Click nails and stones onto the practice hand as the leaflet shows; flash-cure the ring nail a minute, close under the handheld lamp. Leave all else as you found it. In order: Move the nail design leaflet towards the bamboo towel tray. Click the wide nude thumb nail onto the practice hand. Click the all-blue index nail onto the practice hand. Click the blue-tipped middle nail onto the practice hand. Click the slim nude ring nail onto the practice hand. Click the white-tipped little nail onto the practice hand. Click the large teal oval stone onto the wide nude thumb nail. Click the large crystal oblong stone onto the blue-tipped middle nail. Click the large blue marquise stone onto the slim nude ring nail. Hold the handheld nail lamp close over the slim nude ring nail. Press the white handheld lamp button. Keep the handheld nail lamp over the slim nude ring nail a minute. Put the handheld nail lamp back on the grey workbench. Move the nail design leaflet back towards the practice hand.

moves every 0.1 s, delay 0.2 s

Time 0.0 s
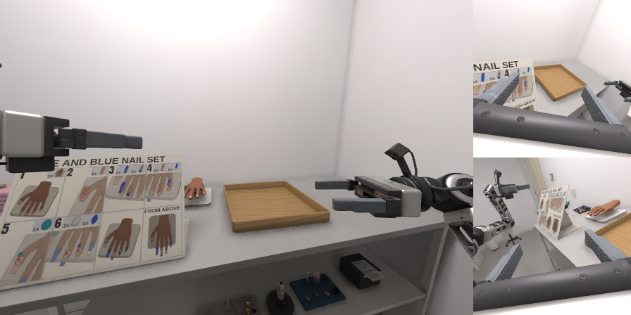C511 R546534332403509521521507597110e605580269 L446506326550515585587495450110e377555264 E504510

hold
R500497500 L500497500
R500491500e500491500 L500491500e500491500
R500483500e500483500 L500483500e500483500
R500477500e500478501 L500476500e500477501
R500476500e500478501 L500476500e501476502
R500477500e500478501 L500477500e500478501
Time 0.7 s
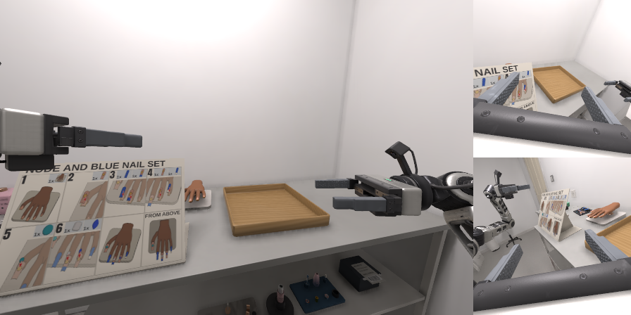C511 R546533332403509521521506597110e605579270 L446505326550515586587495450110e377554265 E504510

R500479500e500479500 L500479500e500479500
R500480500e500480499 L500480500e500480500
R500484500e500482497 L500484500e499483497
R500492500e500489497 L500492500e499491496
hold
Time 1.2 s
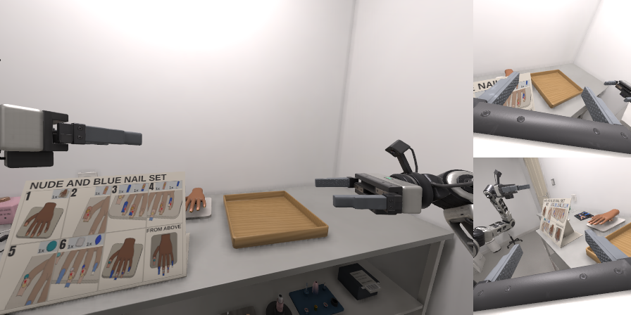C511 R546533332403509521521507597110e605579270 L446505326550515585587495450110e377554265 E504510

hold
hold
hold
L509504486499507502500
L517508472498515504500
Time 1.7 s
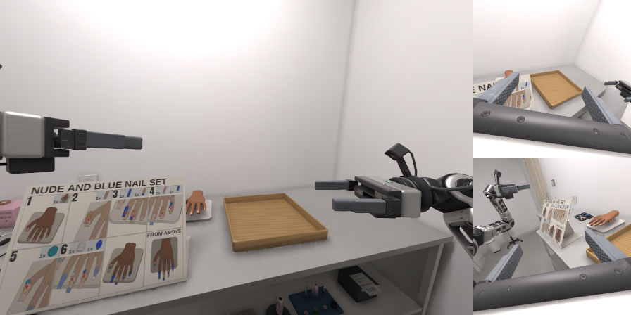C511 R546534332403509521521507597110e605580269 L446506326550515586587495450110e377555264 E504510

L519509467497517505500
L519509468497517505500
L519509467497518505500
L519510467497518505500
L518510467497518505500
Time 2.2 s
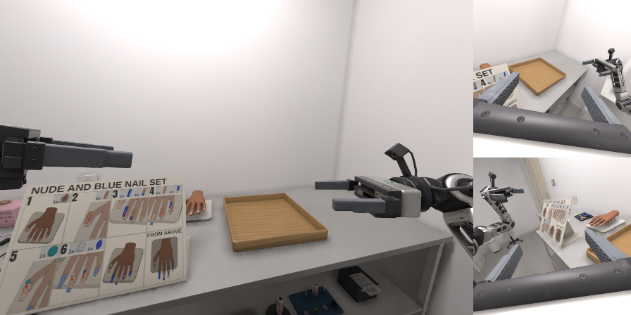C511 R546534332403509521521507597110e605580269 L455511309571524566568499427110e377558264 E504510

L517509469497516505500
L511505480498510503500e504502509
L504502493e503501505
hold
hold
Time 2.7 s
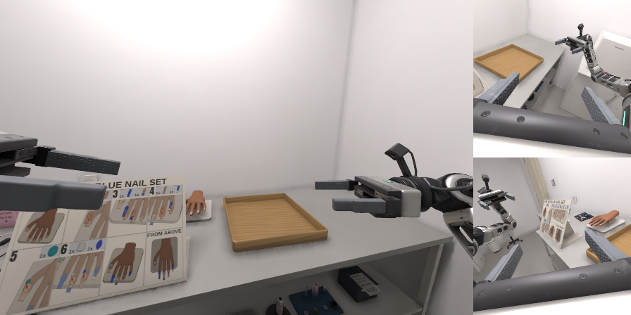C511 R546534332403509521521507597110e605580269 L462515297582531548551500414110e379559268 E504510

B501500500
B508500502
B522500505
B537500509
B549501512
B556501513
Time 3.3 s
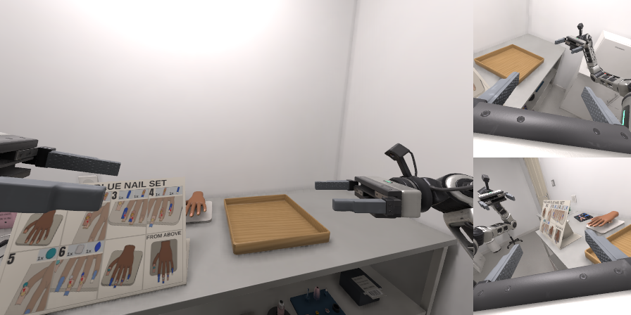C511 R546534332403509521521506597110e605580273 L462515297582531548551500414110e379559270 E504510

B557501513
B553500513
B544500511
B531500508
B515500504
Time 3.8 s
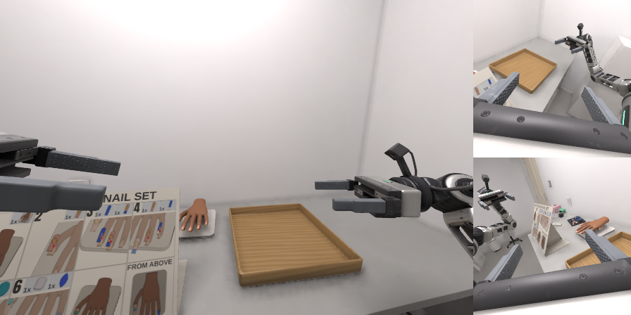C511 R546534332403509521521507597110e605580272 L462515297582531548551500414110e379559269 E504510

hold
hold
hold
hold
hold
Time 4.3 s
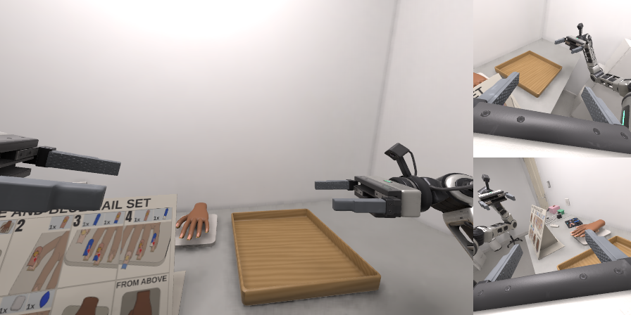C511 R546534332403509521521506598110e605580269 L462515297582531548551500414110e379559268 E504510

hold
E500510
E500535
E500566
E500588
E499591
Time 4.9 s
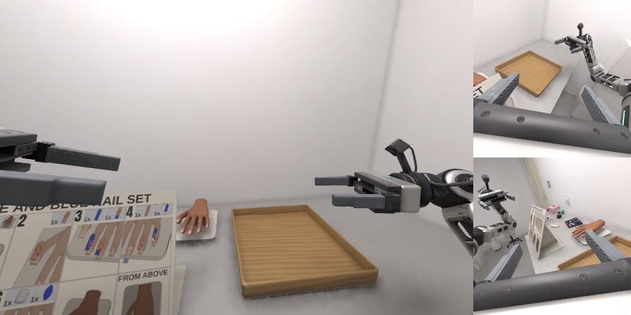C515 R546532332403509521521506598110e605578269 L462513297582531548551500414110e379557268 E504515

E499573
hold
hold
hold
hold
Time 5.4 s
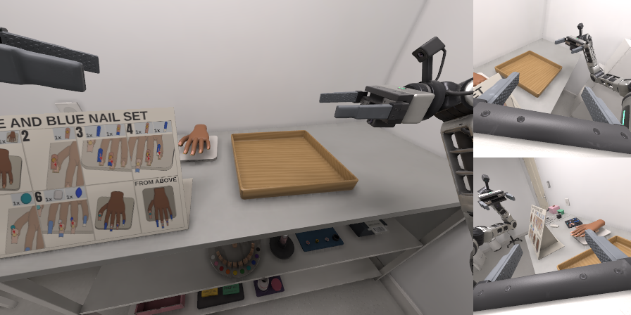C537 R545524334402509520520507598110e604570272 L462505298582531549552500414110e379549268 E503537

hold
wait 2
R480507500496497499460
R460514501493493498460
R452516501492492497465
R453516501492492497500
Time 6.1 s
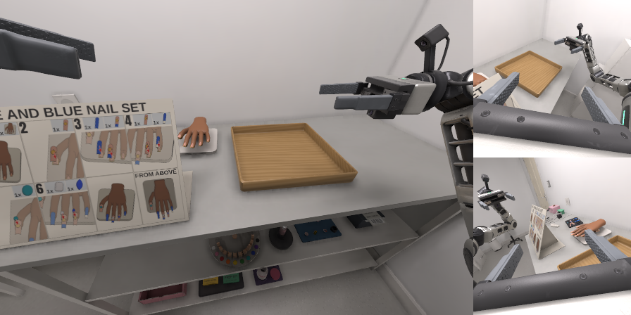C538 R539526334402511516517510598080e601570275 L462505298581531549552500414110e379549268 E503538

R454516501492492497500
R454516501491493497500
R454516501491493498500
R454516501492492498500
R453516501492492497500
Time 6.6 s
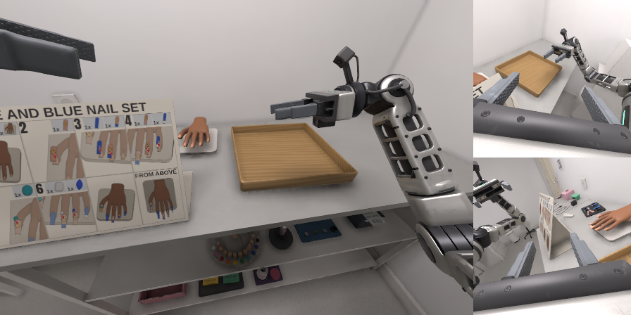C538 R513535334401517499503525597060e589571284 L462505299581531549552500414110e379549268 E503538

R453516501492493497500
R454516501492493497500
R455516501492492497500e463497514
R454515501492492497500
R457514500492493497500
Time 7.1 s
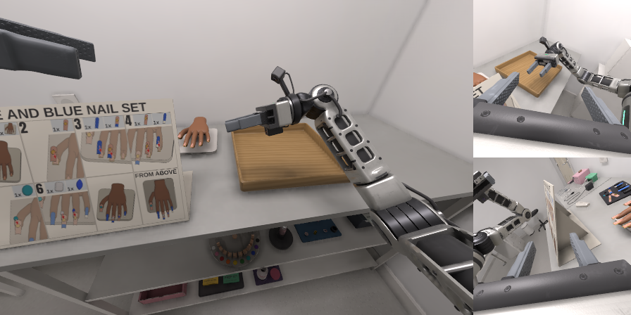C538 R488543335404521481491540591060e571569293 L462505298581531549552500414110e379549268 E503538

R474508500495496498500
R492503500
hold
hold
hold
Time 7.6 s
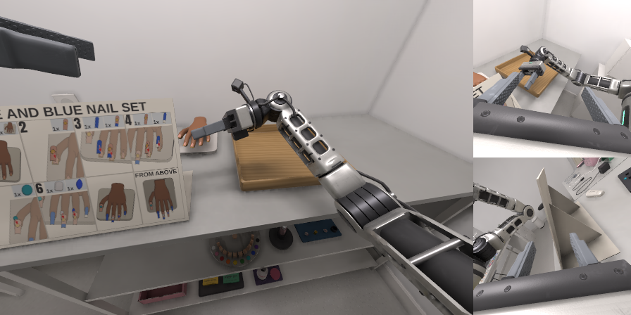C538 R473548335407522471484549586060e561566296 L462504299581531549552500414110e379549268 E503538

hold
R483504495
R467508491
R464508489
R471506491500501500460
R473506492500500501460
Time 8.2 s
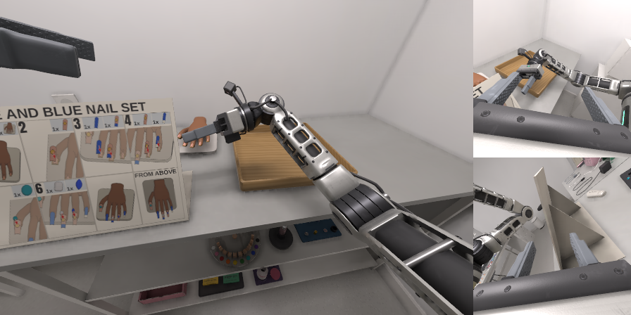C538 R464550332407522471484548586060e556567296 L462504299582531549552500414110e379549268 E503538

R475506493500500500460
R484504495500500500480
hold
hold
hold
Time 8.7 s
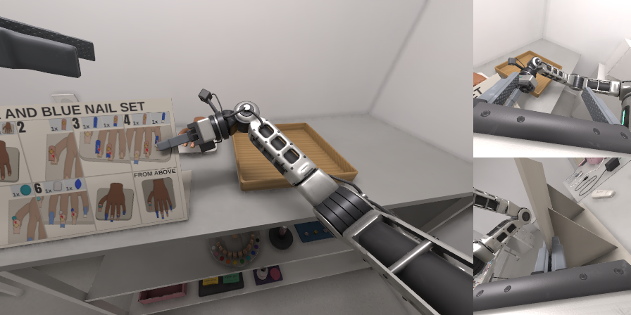C538 R453552328407521471484549586003e550568295 L462504299582531549552500414110e379549268 E503538

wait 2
R500486500
R500471500
R500460500
R501461500
R501462500
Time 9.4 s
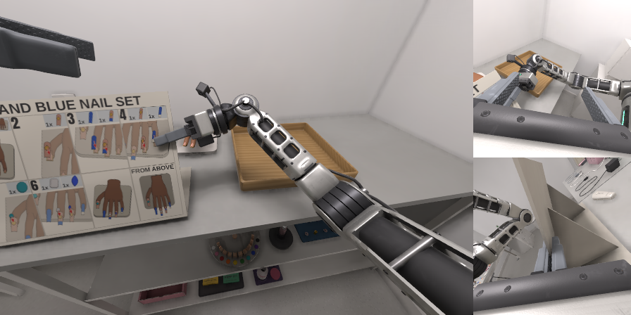C538 R453545328407523471485548586003e550562298 L462504299582531549552500414110e379549268 E503538

R500463500
R500463500499501503500
R500465500
R500478500500500503500
R500492500
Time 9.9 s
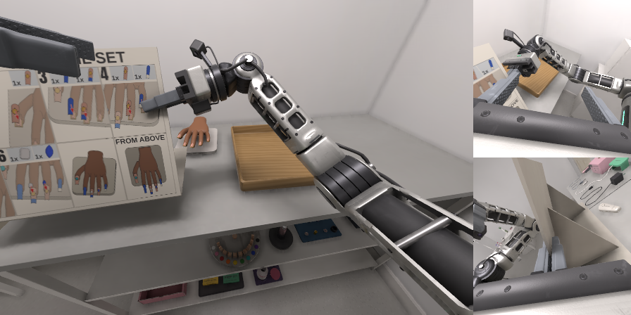C538 R453525328407522472485549586003e548550302 L462504299582531549552500414110e379549268 E503538

hold
hold
R522498500499506502500e519514498
R544498500499511502500e541523495
R555499500500513502500e550523492
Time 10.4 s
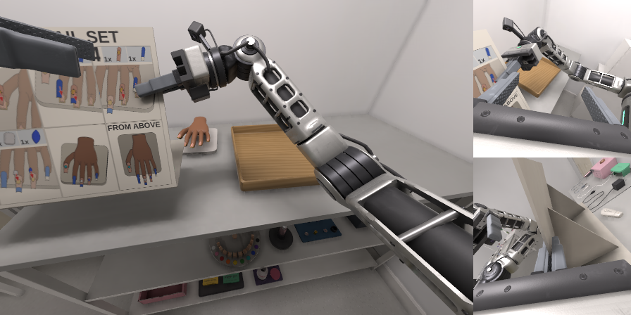C538 R456522328406522475488549587003e551551302 L462505299582531549552500414110e379549268 E503538

R552500499500512502500e547519489
R551499499499512502500e546515486
R553498499499513502500e544512483
R553499500500513502500e543511480
R552499500500513502500e541509478
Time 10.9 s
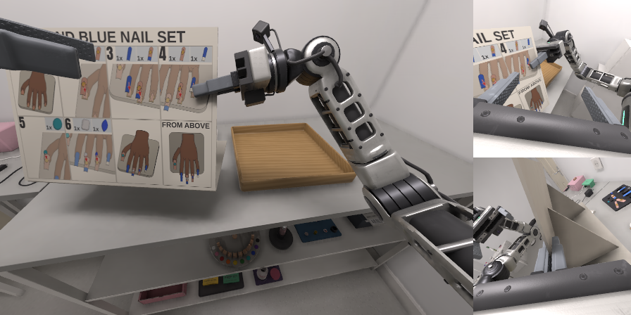C538 R485522329402522499510549587003e578560295 L462505298582531549552500414110e379549268 E503538

R553499500500513502500e539508475
R553498500500513502500e537506473
R553498500500513502500e535504471
R553499500501513502500e533503468
R554499501501513502500e531501466
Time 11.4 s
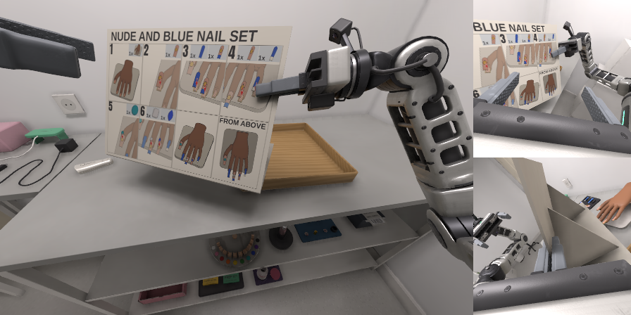C538 R514521329405521524531549581003e600563281 L462504298582531549552500414110e379549268 E503538

R554500502500513501500e527501466
R554500503500514501500e524502465
R554501503501514502500
R555501504501514502500
R556502505501515501500
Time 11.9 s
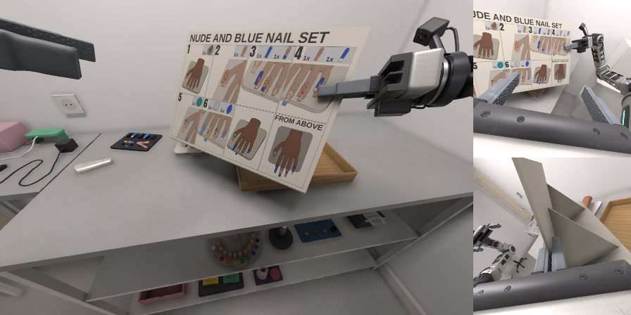C538 R543522329414521547551549570003e615564262 L462505298582531549552500414110e379549268 E503538

R556502506501515501500
R556503506501515501500e508502471
R556503506501515501500e504505477
R556503506501515501500e501507482
R557503506501515502500e499508485
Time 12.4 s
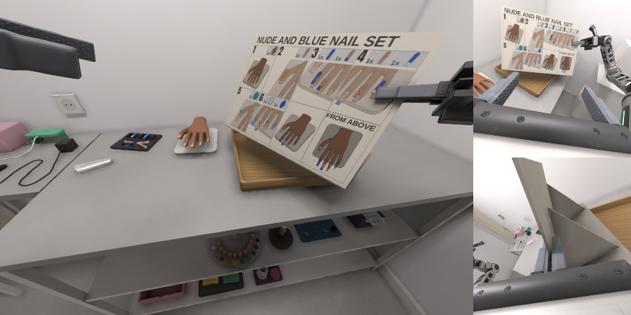C538 R573524332431522569569549554003e622563245 L462504298582531549552500414110e379549268 E503538

R557504506501515502500e498507488
R557504506501515501500e498507491
R557504506501515501500
R557504505502515501500
R556505504502514501500
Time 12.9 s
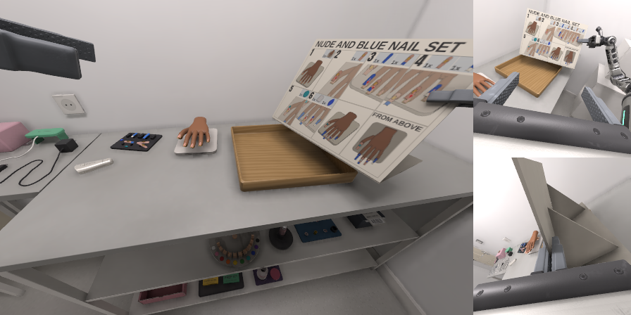C538 R603526335453523585581549532003e622565238 L462505298582531549552500414110e379549268 E503538

R551512504501513501500
R543522503501512501500
R527533502502507501500
R511539501502502501500
R502539501
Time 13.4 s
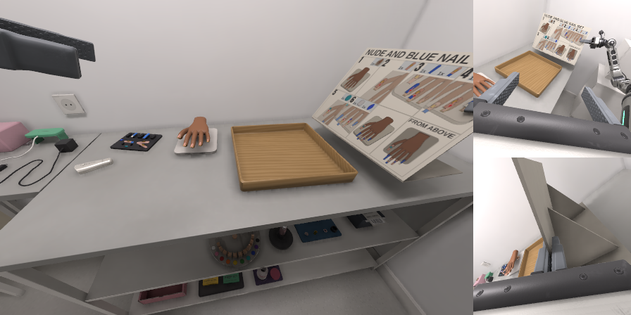C538 R627536337473522594586549513003e620570235 L462505299582531549552500414110e379549268 E503538

R500534500
R500525499501500500500
R500515500
R499506500
hold
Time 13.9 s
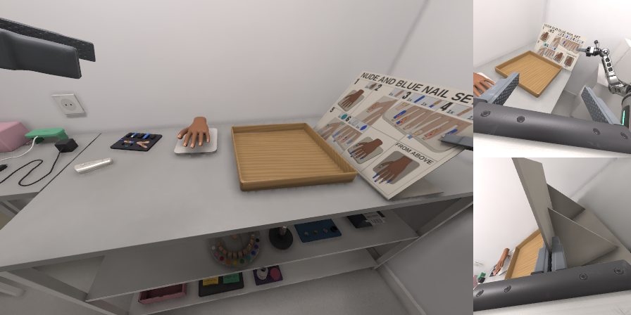C538 R628552337473522594586550513003e614579232 L462505298582531549552500414110e379549268 E503538

R499500500501500499500
hold
R500500500
R500501500500500499540
R500501500500500499540
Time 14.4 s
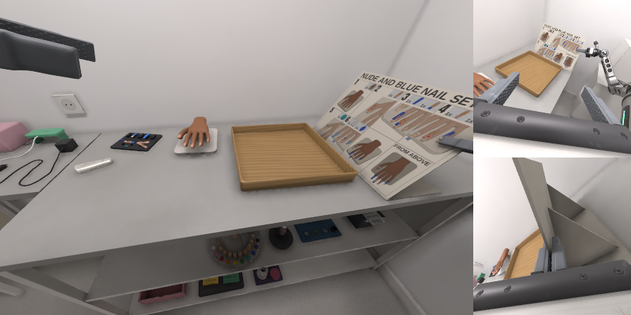C538 R628553337473521594586549514003e613580232 L462505299582531549552500414110e379549268 E503538

R500500500500500499533
hold
R500500500
hold
R501500498
R505496484
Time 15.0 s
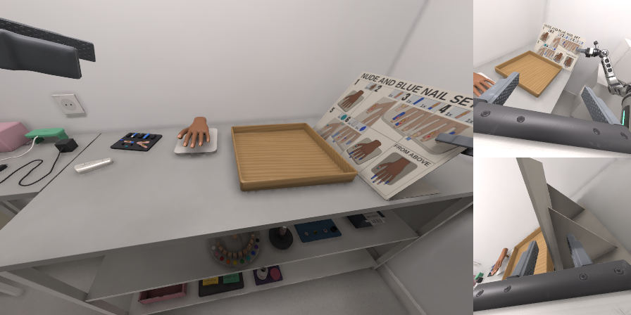C538 R628553337473522594586548514050e613580232 L462505299582531549552500414110e379549268 E503538

R508493469500499500540
R506491463500499499540
R499490465500498498540
R480489476500494493520
R462488487500491488500e498501496
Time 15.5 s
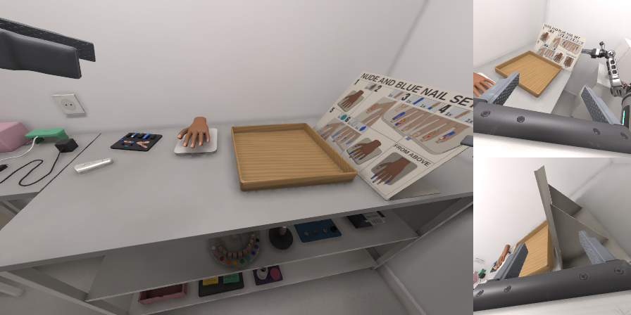C538 R630549322472522594587547515108e612581225 L462505299582531549552500414110e379549268 E503538

R452488492500490486500
R451488493500490486500
R451489493499489487500
R451488494499489487500
R451488494500489486500
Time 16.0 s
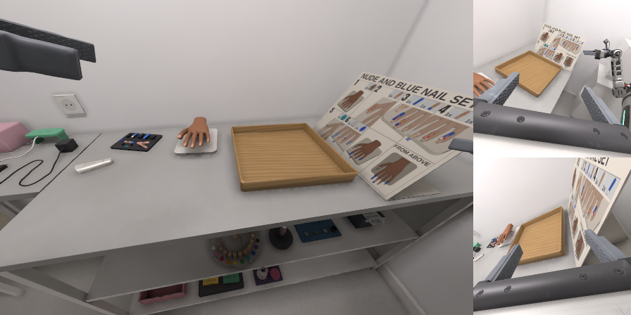C538 R606543317463530588592525531110e613580223 L462505299582531549552500414110e379549268 E503538

R452488493500489486500
R452489493500489486500
R455489493499490488500
R472493496500494493500
hold
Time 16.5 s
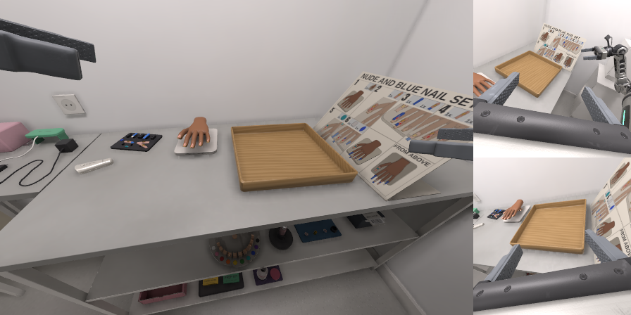C538 R580536313455541579588502548110e620569226 L462505299582531549552500414110e379549268 E503538

R500500500500499500500
hold
R500500500500500500500
hold
B499500496
B499500489
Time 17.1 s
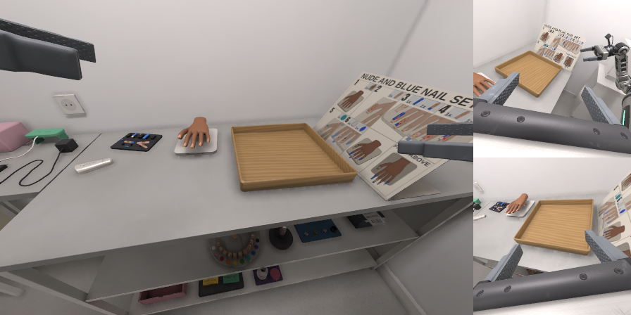C538 R578536313455542578587500550110e621568227 L462505299582531549552500414110e379549268 E503538

B500500482
B500500474
R501500500 B500500467
B500500460
L501500500 B500500453
